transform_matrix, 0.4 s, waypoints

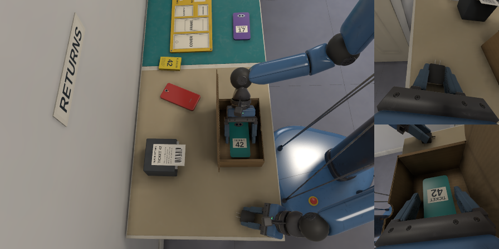R 445 -92 25, 18 72 -67, 97 -25 0, 84. L 501 173 22, 66 -34 -67, -45 -89 0, 37. Base. Camera 632 231 1038, -1 -39 -92, -97 23 -8
right matrix: 0.162 0.969 0.184 0.445 0.647 -0.245 0.722 -0.092 0.745 0.002 -0.667 0.025; gripper: 0.084
left matrix: 0.598 -0.451 0.662 0.501 -0.301 -0.893 -0.336 0.173 0.743 0.002 -0.670 0.022; gripper: 0.037
base: 0.000 0.000 0.000

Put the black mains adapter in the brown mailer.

right matrix: 0.206 0.954 0.217 0.440 0.642 -0.299 0.706 -0.111 0.738 -0.006 -0.675 0.089
left matrix: 0.551 -0.565 0.615 0.496 -0.377 -0.825 -0.421 0.149 0.745 0.000 -0.667 0.071; gripper: 0.000
